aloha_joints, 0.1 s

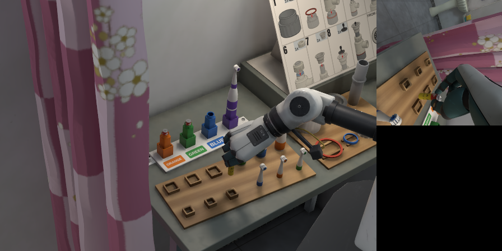R joints -5 36 97 -113 53 88, 432 -244 903, 52 -15 -84, 27 96 0, 2, tips 15 34 124, 16 58 125, 6 44 67, -9 40 59, -21 39 54. Torso joints 444. Base. Camera -25 711 1930, 39 -64 -66, -84 -55 4
[-0.091, 0.620, 1.695, -1.972, 0.921, 1.534, 0.02, 0.015, 0.034, 0.124, 0.016, 0.058, 0.125, 0.006, 0.044, 0.067, -0.009, 0.040, 0.059, -0.021, 0.039, 0.054, 0.444, 0.000, 0.000, 0.000]

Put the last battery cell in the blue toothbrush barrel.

[0.025, 0.664, 1.593, -1.901, 0.979, 1.495, 0.00, 0.016, 0.045, 0.121, 0.017, 0.047, 0.121, 0.006, 0.044, 0.064, -0.010, 0.041, 0.057, -0.021, 0.040, 0.052, 0.444, 0.000, 0.000, 0.000]
